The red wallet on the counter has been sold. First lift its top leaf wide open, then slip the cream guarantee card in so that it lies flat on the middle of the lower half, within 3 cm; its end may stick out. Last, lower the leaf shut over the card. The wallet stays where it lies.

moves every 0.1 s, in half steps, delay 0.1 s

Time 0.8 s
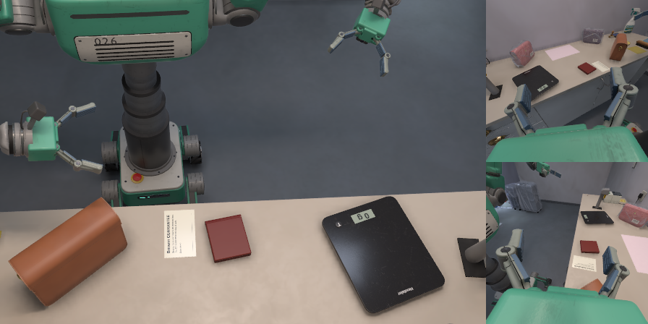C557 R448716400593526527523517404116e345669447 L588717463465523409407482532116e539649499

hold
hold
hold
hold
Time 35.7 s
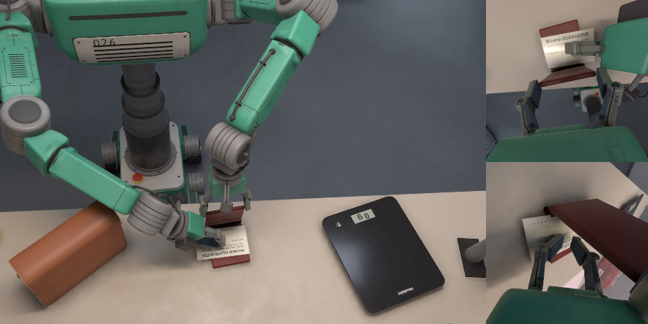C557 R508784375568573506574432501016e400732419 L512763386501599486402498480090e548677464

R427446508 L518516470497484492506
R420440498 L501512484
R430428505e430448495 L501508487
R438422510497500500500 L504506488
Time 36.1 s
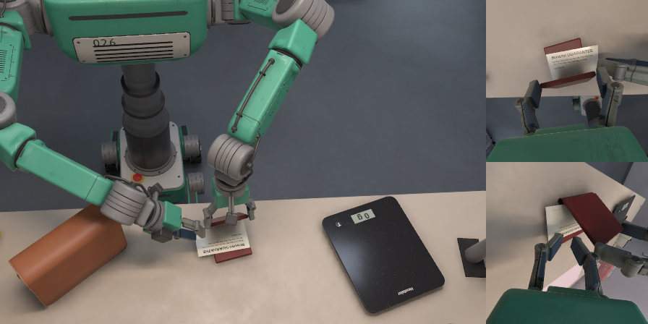C557 R494774376568573504573432503017e385725416 L515766380504599485403500475088e547680461

R446420511 L504508482
R452424512 L505512477
R458436510 L507524468
R466452507 L508538463
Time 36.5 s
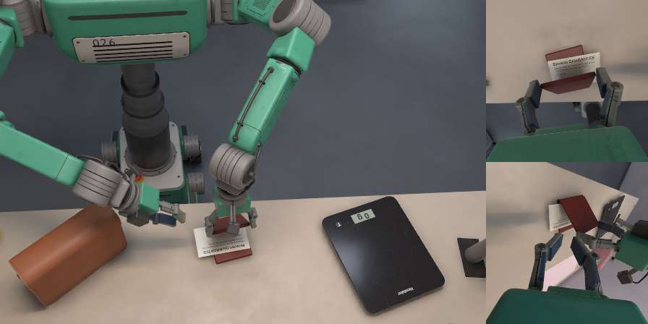C557 R483759378569573503573431503017e372714416 L516768376504599485403500475088e546683458

R479472505 L508550463
L508554470
R500496503 L506550481
L504542488
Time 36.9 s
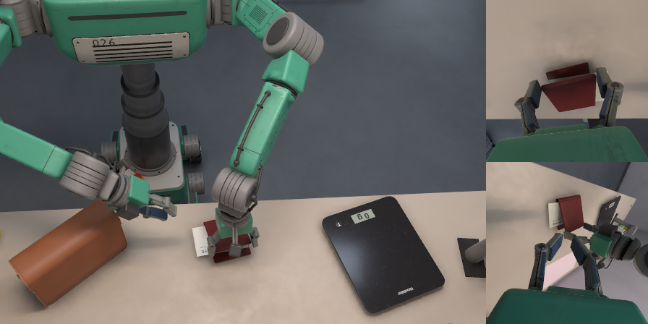C557 R480754378568573503573432503017e368711417 L518779368504599486403500475089e543692452

L503534493
L500528497
L500516500
hold
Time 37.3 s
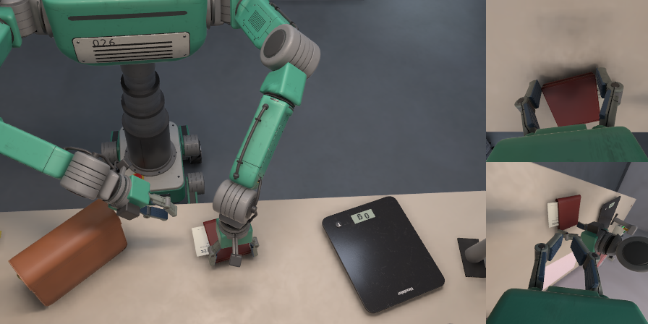C557 R480754378568573503573432503017e368711417 L518786367504599485403500475089e542697449

hold
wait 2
L500498503500500500500
hold
hold
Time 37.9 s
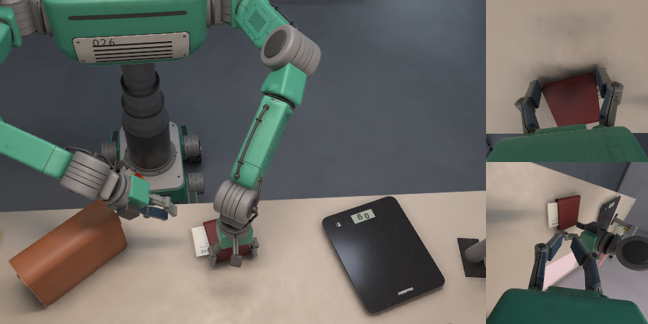C557 R480754378568573503573432503017e368711417 L518786366503599485403499475088e543698449

hold
L500496503500500500500
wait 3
R498496504500500500540 L498496501500500500525
R500496503500500500540
R500498503500500500540
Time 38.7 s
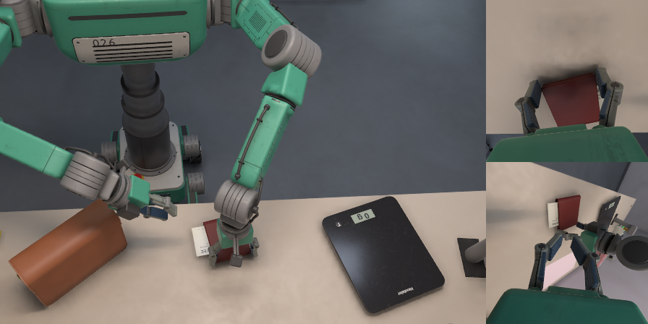C557 R480754378568573503573432503017e368711417 L518786366503599485403499475088e543698449

R500498503500500500540
R497498502500500500540
R497496502500500500536
hold
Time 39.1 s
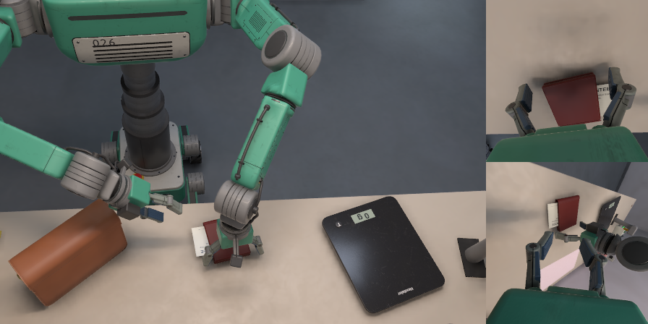C557 R480754378568573503573432503057e368711417 L518786366503599485403499475113e543698449

R500496503
hold
L499484506500500497500
L499468506
L497450507495500496500
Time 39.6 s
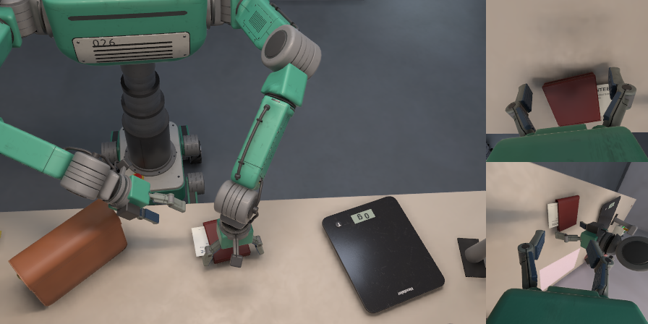C557 R480754378568573503573432503070e368711417 L518786367503599485403499475113e543697449

L497442507488500496500
L497438510478500493500
L496440515470500492500
L496446518467500492500
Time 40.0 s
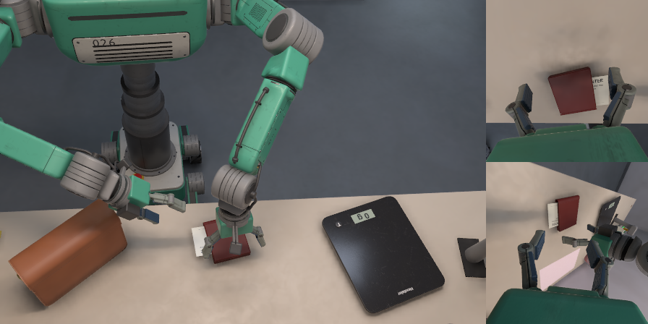C557 R480754378568573503573432503070e368711417 L518775367506597477403500475113e543688454

L496448518467500492500
L494452516470500492500
L493454515473500492500
L495464511478500493500
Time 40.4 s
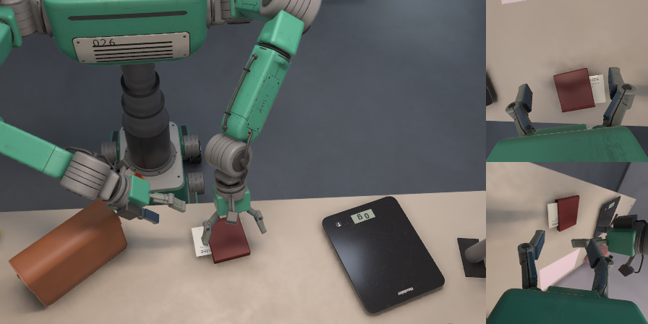C557 R480754378568573503573432503070e368711417 L517765371512588455403500475113e538673463

L497472510484500494500e474476516
L499484506490500497500e489492505
L500492503e499502498
L500498503e501508494
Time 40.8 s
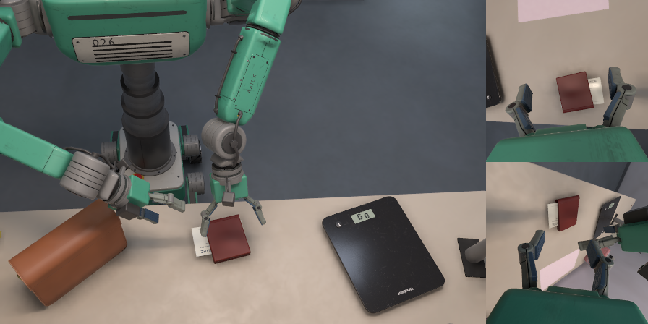C557 R480754378568573503573432503070e368711417 L517759372515582444403500475113e532666468

Le503508493
hold
hold
hold
hold
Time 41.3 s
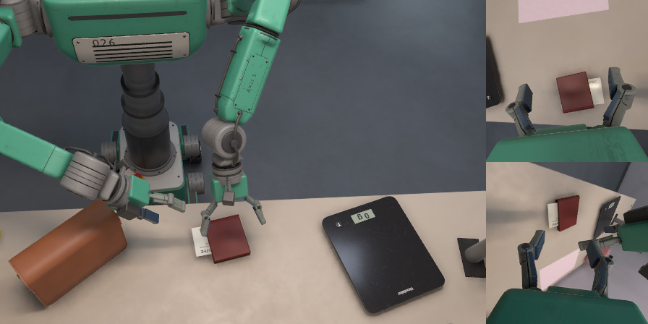C557 R480754378568573503573432503070e368711417 L517759372515582444403500475113e532666469

L498496504
hold
hold
hold
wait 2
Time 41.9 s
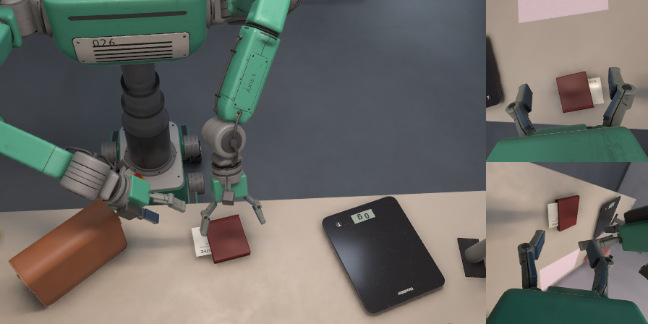C557 R480754378568573503573432503070e368711417 L516759372515582444403500475113e532665469

hold
hold
hold
hold
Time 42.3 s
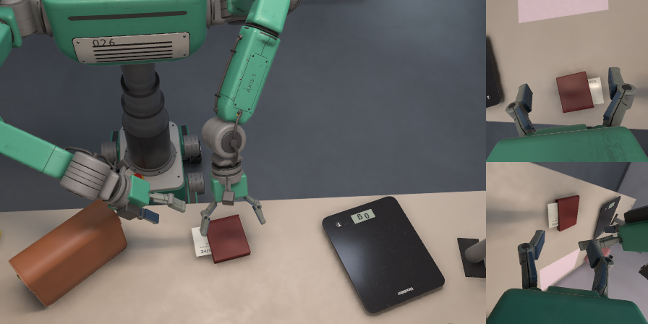C557 R480754378568573503573432503070e368711417 L516759372515582444403500475113e532665469

done
